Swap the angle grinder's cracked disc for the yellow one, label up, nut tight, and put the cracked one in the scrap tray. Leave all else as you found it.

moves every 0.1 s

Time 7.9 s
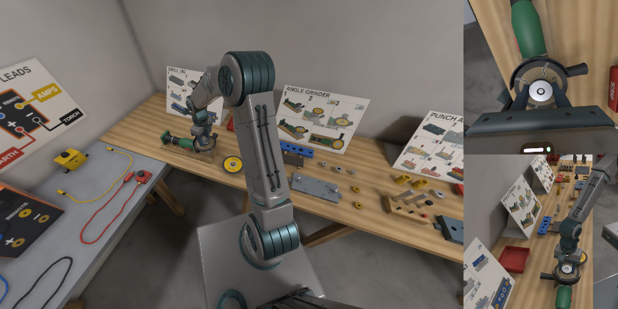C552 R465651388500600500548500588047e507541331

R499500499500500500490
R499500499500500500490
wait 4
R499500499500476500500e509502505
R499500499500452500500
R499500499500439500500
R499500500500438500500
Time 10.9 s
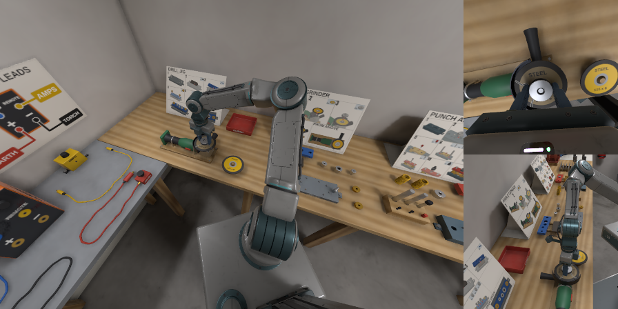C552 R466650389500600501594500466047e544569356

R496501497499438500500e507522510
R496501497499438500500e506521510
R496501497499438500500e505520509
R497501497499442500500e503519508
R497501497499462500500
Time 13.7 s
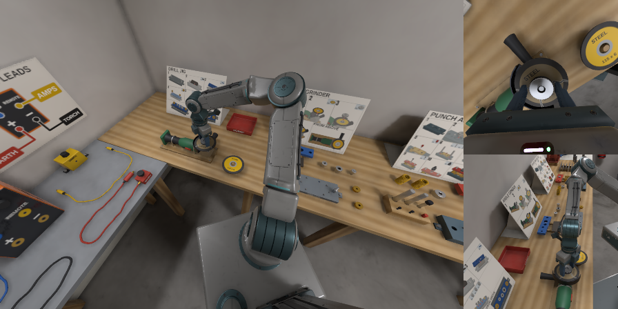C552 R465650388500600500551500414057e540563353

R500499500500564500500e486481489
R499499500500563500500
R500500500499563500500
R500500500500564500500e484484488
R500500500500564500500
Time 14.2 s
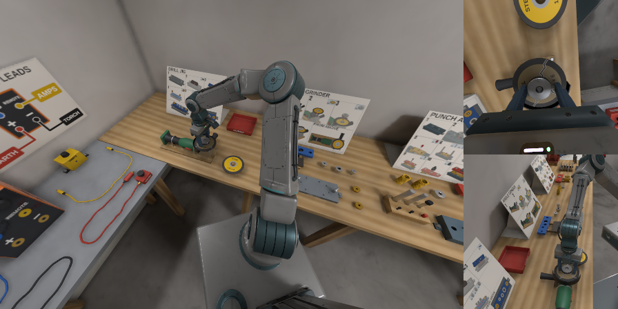C552 R465650388500600500444500417057e532554347

R501500500500564500500
R500499500500564500500e483486487
R500499500500563500500
R500500500500563500500
R501500501500564500500
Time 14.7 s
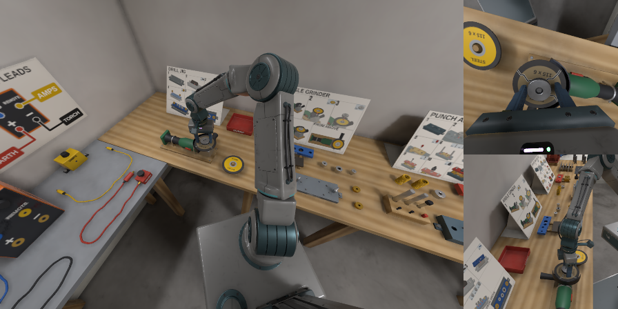C552 R465650388500600500401500514057e523547340

R501500500500564500500e484491489
R501500500500560501500
R501500500500539500500
R499499500500511500460
R499499500500477500460
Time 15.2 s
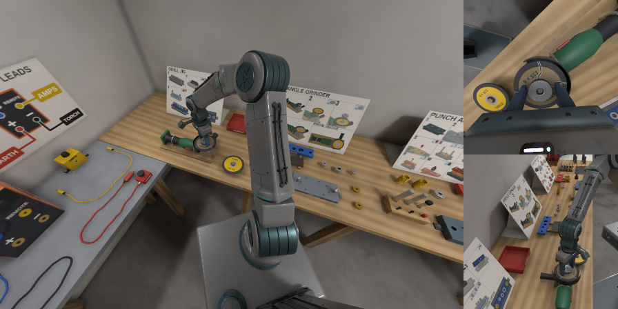C552 R466651388501600500440501580047e517544337

R499500502501452501460e515506509
R499500502501438501490
R499500502500435501490
R498500502500435501490e520512513
R497500502501435501500
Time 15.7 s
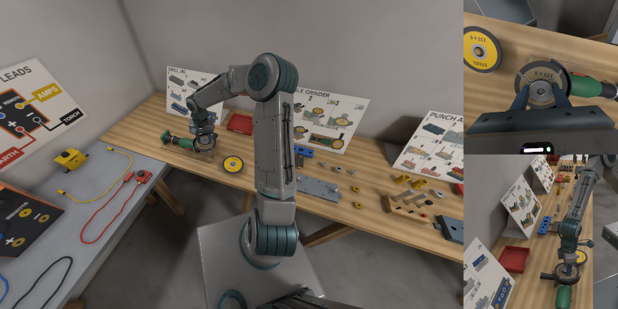C552 R466650388501600499400501496047e524548342

R497500502501434501500e520515514
R496500502501434501500
R496500502500434501500
R495500501500435501500e518518515
R495500501500435501500e518520515
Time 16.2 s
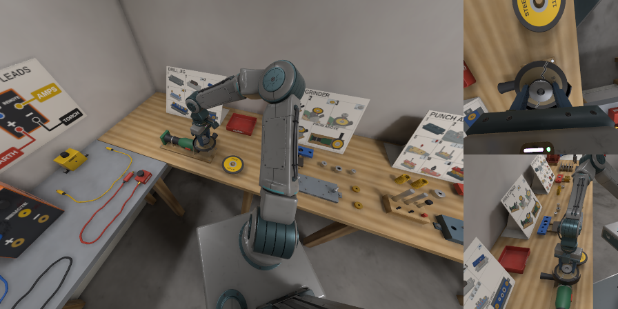C552 R466650388502600500461501408047e533555348

R494500500500434502500e517521514
R494500500500434502500e516522514
R494500499499435502500e515522514
R494500498499435501500e513522513
R494500498499434501500e511522512
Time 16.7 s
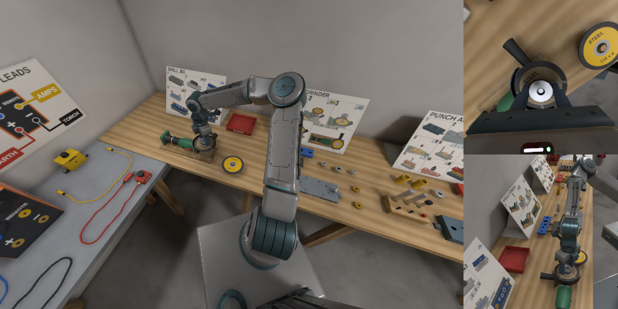C552 R466650388501600501565500424047e541565354

R494500498499434501500e511523511
R495500497499434501500e510523511
R495500497499435501500e509522510
R495500497499435501500e509521509
R496500497499435501500e507522509
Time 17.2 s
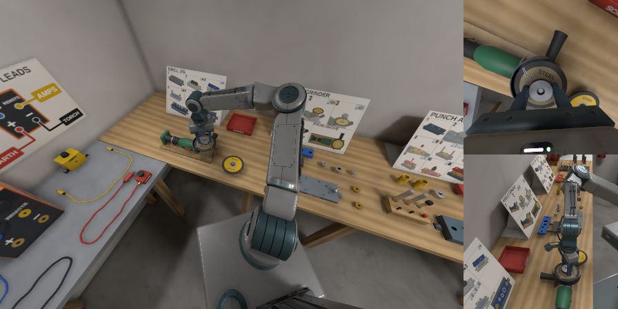C552 R466650389501600501597499526047e546575359

R496500497499438501500e506520508
R497501497499459501500
hold
R498501498499496501500
hold
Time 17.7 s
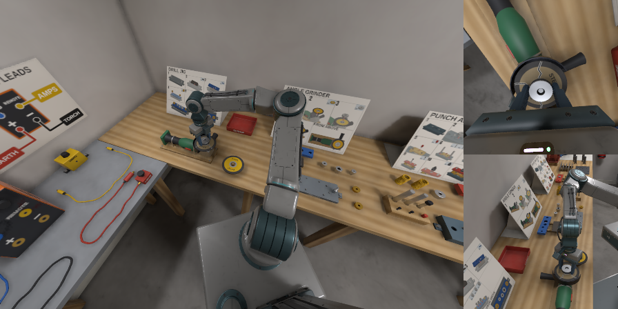C552 R466650389501600501567499575047e547580361

hold
R497500497499524501510
R496500497499549501500e495487495
R498499498500562500500e495483493
R500500499500564501500
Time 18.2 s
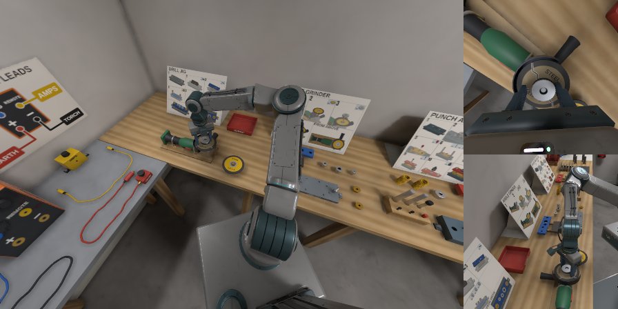C552 R465650388500600500595499530057e546575359

R499499499500564500500
R500499500500564500500e492481491
R500499501500564500500
R501500501500564500500
R500499500500564500500e489481490
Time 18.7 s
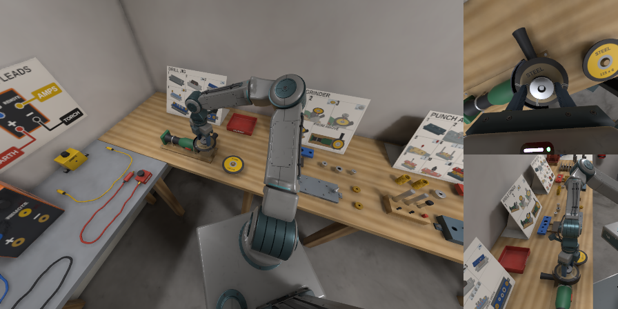C552 R465650388500600500568500427057e541565354

R500500500500563500500
R501500500500563500500
R500500500500564500500e486481488
R500499500500564500500
R501500500500564500500
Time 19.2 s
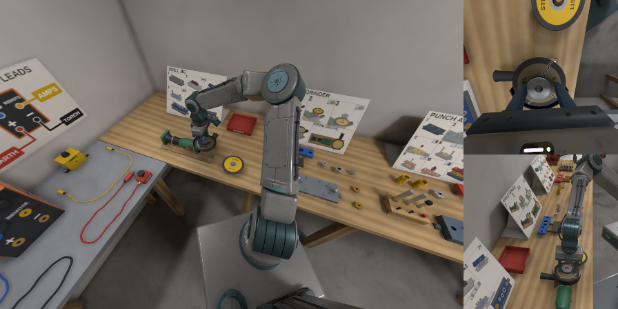C552 R465650388500600500464500407057e534556349

R501499500500564500500e484484487
R499499499500563501500
R499500500500563501500
R500500500500563500500
R500500500500564500500e483490489
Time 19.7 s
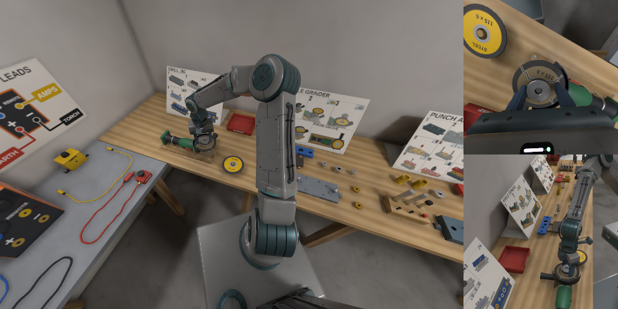C552 R465650388500600500400500492057e525548341

R500500501500564500500
R501500500500564500500
R500499500500559500500
R500499500500538500500
R500500500500512500460
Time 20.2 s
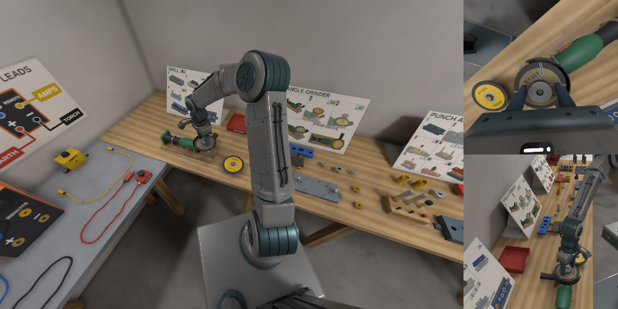C552 R465650388500600500439500579057e517544336

R501500500500478500460e510504506
R500500501500452501460
R499500502500438501490
R498500502500435501490
R497500502501435501490e519512513
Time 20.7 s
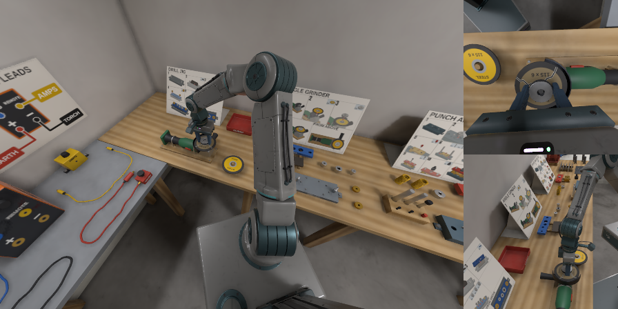C552 R465650388500600500402501518047e523546340

R497500502501435501500
R496500502501434501500
R495500502501434501500e518516515
R494500502500435501500e518519516
R493500501500435501500e517519516
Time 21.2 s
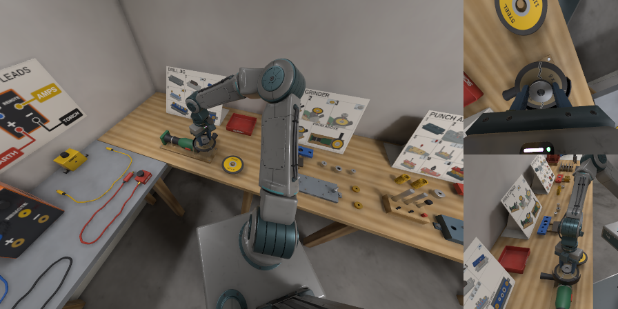C552 R466650388501600500441501419047e532553347

R492500501500434502500e516519514
R492500500500434502500e516520514
R492500499500434502500e515521513
R492500498500435502500e514522513
R493500497499435502500e512522513
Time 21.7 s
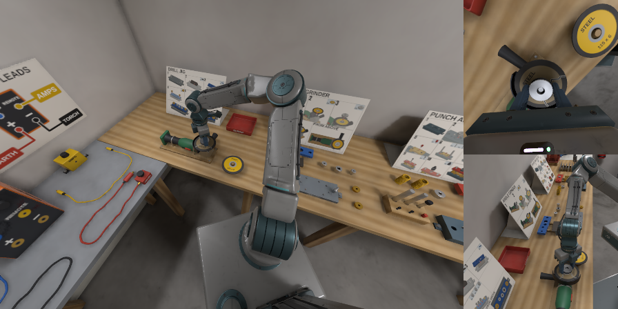C552 R466650388501600501547500412047e540563353

R495500498499435501500e512522512
R495500498499434501500e511522511
R495501498499434501500e510523511
R495501498499435501500e508522510
R495501498499435501500e508523510
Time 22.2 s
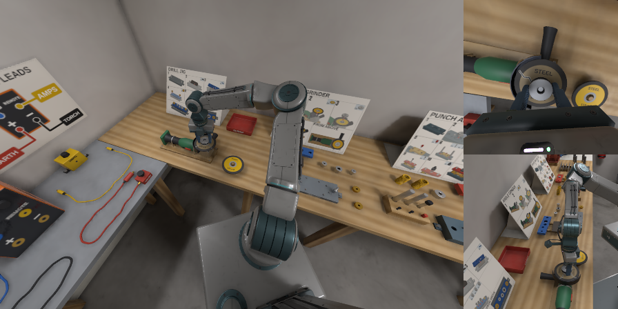C552 R466650388501600501600499504047e545573358

R495501498499435501500e506522509
R495501498499439501500e505521508
R495501498499459501500
hold
hold
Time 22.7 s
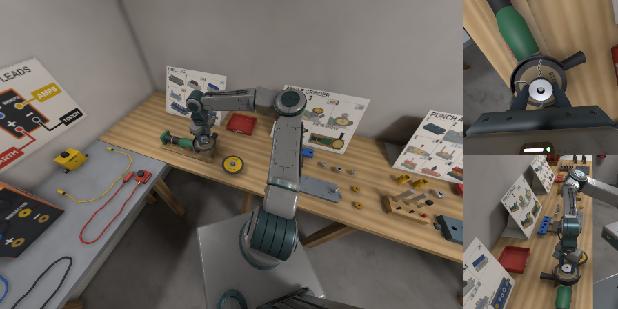C552 R466649388501600501567499574047e547580361

hold
R494501498500523501510
R493501498500548501500e494488496
R495500499500562501500e493484495
R498499499499564501500e494483493
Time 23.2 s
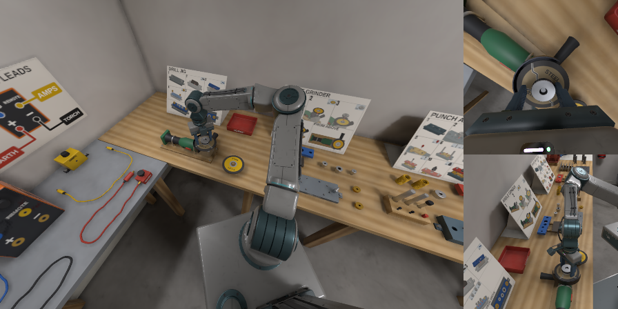C552 R465650388501600501595499530057e546576359

R498499498499564501500
R498499498500564500500e492480491
R499499499500564500500
R499500500500564500500
R500500501500564500500e489480489
